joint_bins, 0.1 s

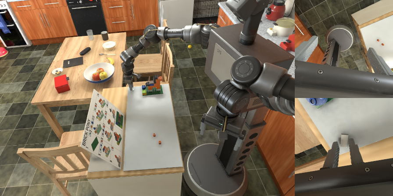R joints 81 48 -122 60 -52 13 133, 537 -539 37, 0 0 -100, 41 91 0, 23. L joints 153 51 -121 135 -80 41 -154, 351 339 463, 0 0 -100, 64 -77 0, 110. Torso joints 880. Base. Camera 656 679 1078, -14 -71 -69, -96 27 -8

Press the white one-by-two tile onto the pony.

130 128 125 129 129 129 115 97 128 128 128 128 128 128 128 255 128 128 128 128
